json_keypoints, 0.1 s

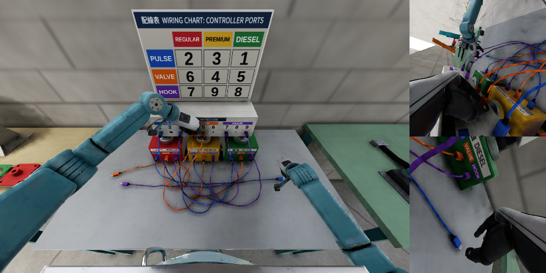R 448 -386 65, 3 -43 -90, 100 7 0, 16, tips 15 25 124, 15 69 125, 7 43 74. L 550 53 244, 42 -6 -90, 14 99 0, 0, tips 21 -38 123, 17 -61 125, 6 -45 62. Base. Head 0 46. Camera 116 0 664, 70 0 -72, 0 -100 0
{"right": {"points": [443.7, -334.8, 173.8, 429.7, -387.1, 65.2, 465.4, -384.8, 65.3], "thumb": [15.5, 25.3, 124.0], "index": [15.3, 68.7, 125.3], "middle": [6.6, 43.4, 74.2]}, "left": {"points": [499.0, 60.1, 352.6, 551.2, 62.5, 244.1, 548.4, 42.7, 244.2], "thumb": [21.5, -38.4, 123.4], "index": [16.5, -61.2, 125.1], "middle": [6.3, -44.6, 62.4]}, "base": [0.0, 0.0, 0.000], "head": [0.000, 0.803]}

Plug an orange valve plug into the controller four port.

{"right": {"points": [445.4, -334.9, 173.0, 431.0, -387.2, 64.4, 467.0, -384.8, 64.5], "thumb": [15.8, 25.2, 123.7], "index": [15.3, 68.4, 125.3], "middle": [6.5, 43.6, 73.7]}, "left": {"points": [502.7, 60.9, 349.7, 555.7, 64.0, 241.6, 553.1, 44.1, 241.6], "thumb": [19.2, -60.4, 113.8], "index": [20.0, -37.2, 115.0], "middle": [6.3, -44.7, 62.4]}, "base": [0.0, -0.1, 0.000]}
